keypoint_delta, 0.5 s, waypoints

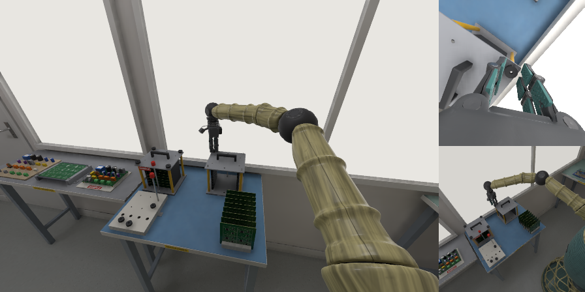R -35 486 869, 0 100 -1, -14 1 99, 32. Base. Camera 1555, 0 48 88, 100 0 0

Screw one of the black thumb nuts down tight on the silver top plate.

R498500500501501533501500466 B500500500
